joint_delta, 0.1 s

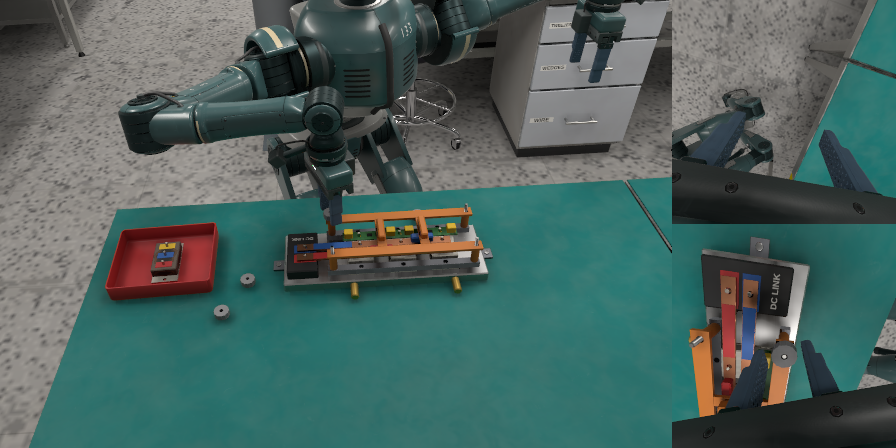R joints 110 65 -96 123 -76 96 154, 364 -260 92, 0 0 -100, -99 10 0, 37. L joints 131 70 -100 109 114 -111 110, 362 339 207, 0 -3 -100, 92 -38 1, 80. Torso joints 242. Base. Camera 1084 -616 780, -66 34 -67, 49 87 -4

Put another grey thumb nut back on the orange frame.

R508497507495510510500500 B500500500
